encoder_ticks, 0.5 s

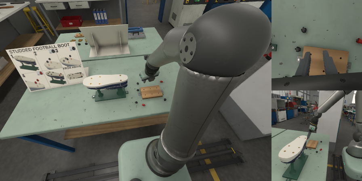R joints 2 8 -1 128 5 26 -20, 479 -16 106, 32 2 -95, 21 -98 5, 26. Torso joints 448. Camera 6 138 631, 60 -10 -79, -16 -99 0
2076,2140,2041,3500,2101,2343,1823,26,448

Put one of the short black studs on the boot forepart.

2046,2271,2070,3422,2138,2278,1845,26,448
